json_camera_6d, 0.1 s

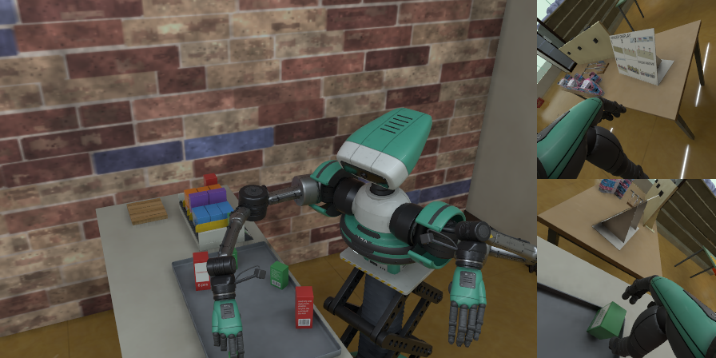R -90 450 1304, 0 90 44, 19 43 -88, 62, tips 15 8 124, 24 85 126, 6 86 125, -10 40 66, -21 39 59. L 443 342 1173, 2 90 44, 31 -42 85, 96, tips 15 12 123, 21 -106 124, 4 -106 125, -13 -107 122, -28 -104 102. Base. Camera 1914, 0 -90 -44
{"right": {"position": [-0.090, 0.450, 1.304], "rotation": [0.981, -0.086, 0.172, 0.192, 0.434, -0.880], "gripper": 0.062, "thumb": [0.015, 0.008, 0.124], "index": [0.024, 0.085, 0.126], "middle": [0.006, 0.086, 0.125], "ring": [-0.010, 0.040, 0.066], "little": [-0.021, 0.039, 0.059]}, "left": {"position": [0.443, 0.342, 1.173], "rotation": [-0.950, -0.120, 0.289, 0.312, -0.422, 0.851], "gripper": 0.096, "thumb": [0.015, 0.012, 0.123], "index": [0.021, -0.106, 0.124], "middle": [0.004, -0.106, 0.125], "ring": [-0.013, -0.107, 0.122], "little": [-0.028, -0.104, 0.102]}, "base": [0.000, 0.000, 0.000]}

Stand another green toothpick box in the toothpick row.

{"right": {"position": [-0.089, 0.472, 1.316], "rotation": [0.982, -0.086, 0.171, 0.191, 0.434, -0.880], "gripper": 0.062, "thumb": [0.015, 0.008, 0.124], "index": [0.024, 0.085, 0.126], "middle": [0.006, 0.086, 0.125], "ring": [-0.010, 0.040, 0.065], "little": [-0.021, 0.039, 0.060]}, "left": {"position": [0.443, 0.342, 1.173], "rotation": [-0.950, -0.120, 0.289, 0.312, -0.422, 0.851], "gripper": 0.096, "thumb": [0.015, 0.012, 0.123], "index": [0.021, -0.106, 0.124], "middle": [0.004, -0.106, 0.125], "ring": [-0.013, -0.107, 0.122], "little": [-0.028, -0.104, 0.102]}, "base": [0.000, 0.000, 0.000]}
